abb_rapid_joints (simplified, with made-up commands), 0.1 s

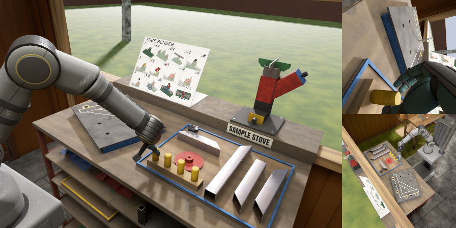R joints 37 31 2 107 66 44 -160, 501 -166 80, 43 -20 -88, 43 90 0, 35, tips 13 16 105, 18 64 105, 4 63 105. Torso joints 531. Base. Camera -64 -548 604, 76 43 -48, 51 -86 4
MoveAbsJ [37.2,31.0,2.5,106.7,66.2,44.5,-160.2], v10, fine, tool0;
g_MoveTo 35.4;
Set_thumb [12.6,15.5,104.6];
Set_index [17.7,63.6,105.5];
Set_middle [3.5,63.4,105.3];
Set_torso [530.7];
Set_base [0.0,0.0,0.0];

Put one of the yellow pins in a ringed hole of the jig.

MoveAbsJ [37.3,32.8,2.8,105.6,66.8,44.0,-161.1], v80, fine, tool0;
g_MoveTo 35.6;
Set_thumb [12.8,15.2,104.7];
Set_index [17.7,63.7,105.1];
Set_middle [3.5,62.6,104.9];
